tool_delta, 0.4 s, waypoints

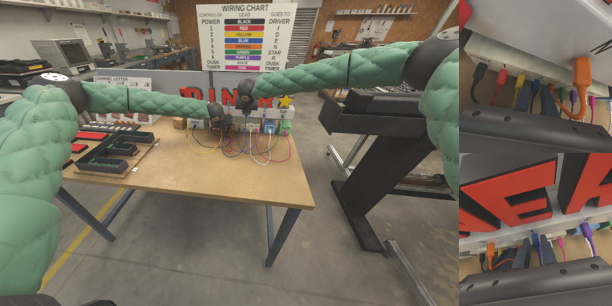R 94 357 802, 9 76 64, 99 0 -14, 21. L -15 456 814, 27 74 61, 96 -24 -13, 21. Base. Head 8 38. Camera 1372, 0 63 78, 100 0 0

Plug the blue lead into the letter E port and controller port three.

R496503459500500500504 L500499424500500500504 B500500500
